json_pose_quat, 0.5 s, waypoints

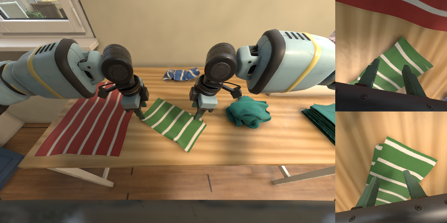R 497 -112 909, 10 8 -99, -100 2 -10, 51. L 500 101 908, 12 -11 -99, 99 -2 12, 48. Base. Head 0 50. Camera 209 0 1250, 64 0 -77, 0 -100 0
{"right": {"position": [0.497, -0.112, 0.909], "rotation": [0.062, -0.700, 0.711, -0.007], "gripper": 0.051}, "left": {"position": [0.500, 0.101, 0.908], "rotation": [0.081, 0.713, 0.696, 0.004], "gripper": 0.048}, "base": [0.000, 0.000, 0.000], "head": [0.002, 0.874]}

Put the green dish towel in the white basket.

{"right": {"position": [0.546, -0.106, 0.913], "rotation": [0.049, -0.820, 0.567, 0.062]}, "left": {"position": [0.474, 0.078, 0.911], "rotation": [0.064, 0.571, 0.817, -0.042]}, "head": [0.003, 0.874]}
